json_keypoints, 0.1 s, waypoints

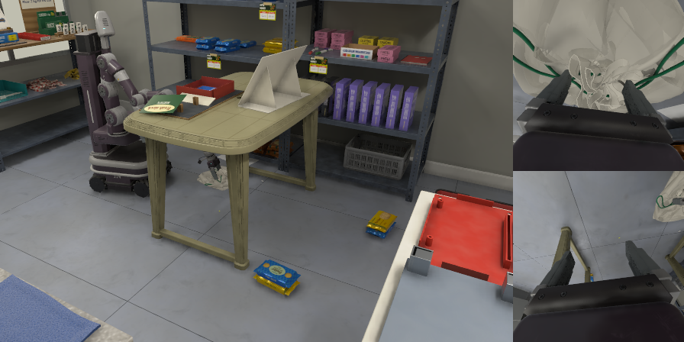R 300 -258 465, 30 -9 -95, 30 95 0, 94. L 567 169 39, 34 0 -94, 0 100 0, 94. Base. Camera 1357 -2338 1370, -18 88 -45, 98 20 1
{"right": {"points": [263.5, -247.5, 579.2, 282.9, -312.8, 465.1, 316.8, -204.0, 465.6]}, "left": {"points": [526.1, 168.9, 152.0, 567.2, 225.8, 39.2, 567.0, 111.8, 39.3]}, "base": [0.0, 0.0, 0.000]}

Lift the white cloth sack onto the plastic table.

{"right": {"points": [263.3, -247.5, 579.5, 282.7, -312.9, 465.5, 316.6, -204.0, 465.9]}, "left": {"points": [529.8, 169.5, 142.7, 571.7, 226.2, 30.1, 571.5, 112.2, 30.3]}}
